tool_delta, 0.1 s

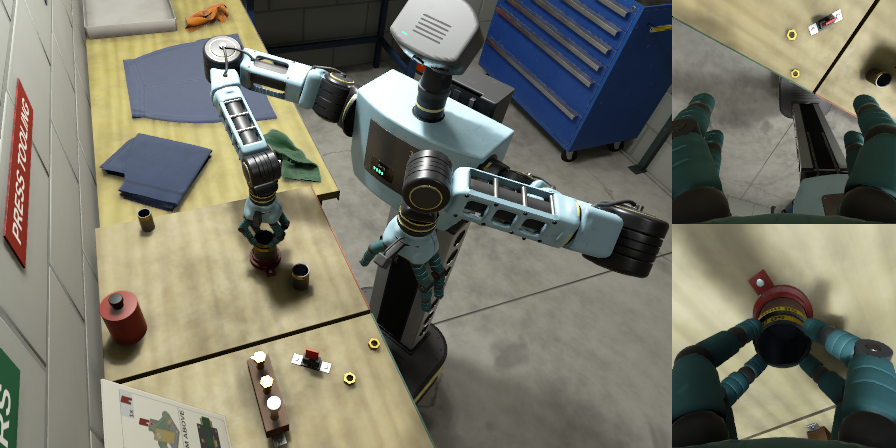R -107 933 804, 0 100 0, 98 0 -21, 32, tips 19 -25 130, 19 23 130, -19 22 130, -19 -23 130. L 162 685 516, 0 100 0, -74 0 67, 112, tips 19 66 131, 19 -66 131, -19 -66 131, -19 66 131. Base. Camera 1878, 5 74 68, 100 -7 0

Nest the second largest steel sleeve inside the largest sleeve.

R499501488500500499504t500498500i500503500m500503500r500497500 L500500500 B500500500
